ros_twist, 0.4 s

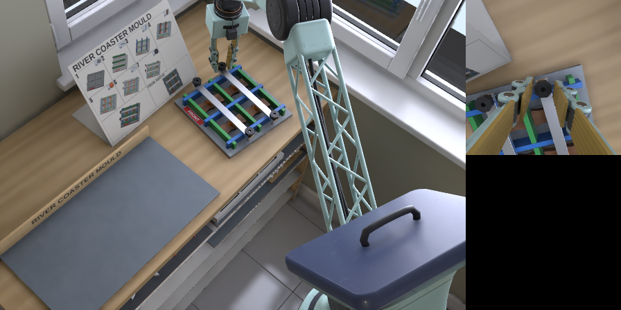R 858 -497 887, 0 0 -100, -52 -85 0, 38. Camera 72 567 2289, 30 -47 -83, -76 -65 9

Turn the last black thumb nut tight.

twist: {linear: {x: 0.001, y: 0.000, z: -0.001}, angular: {x: 0.00, y: 0.00, z: 1.55}}
gripper: {position: 0.038}
